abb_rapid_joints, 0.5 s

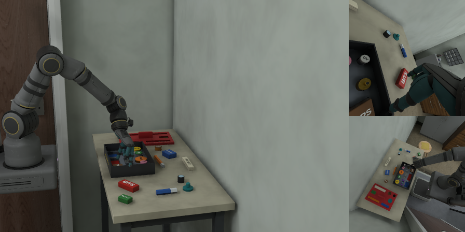R joints 32 23 40 118 118 -64 -73, 426 -77 80, -22 -7 -97, 39 -92 -2, 52, tips 13 -4 105, 13 84 105, 6 36 62. Torso joints 510. Base. Camera 222 -1632 703, 24 93 -28, 97 -24 1
MoveAbsJ [31.7,23.3,40.2,117.6,118.3,-64.2,-72.6], vmax, fine, tool0;
g_MoveTo 52.0;
Set_thumb [12.9,-4.3,104.8];
Set_index [12.9,84.2,105.4];
Set_middle [5.6,36.4,62.2];
Set_torso [509.8];
Set_base [0.0,0.0,0.0];

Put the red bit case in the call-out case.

MoveAbsJ [44.6,18.2,31.3,129.3,94.7,-31.3,-67.0], vmax, fine, tool0;
g_MoveTo 57.6;
Set_thumb [12.9,-9.0,103.5];
Set_index [13.0,86.9,104.6];
Set_base [0.0,0.1,0.0];
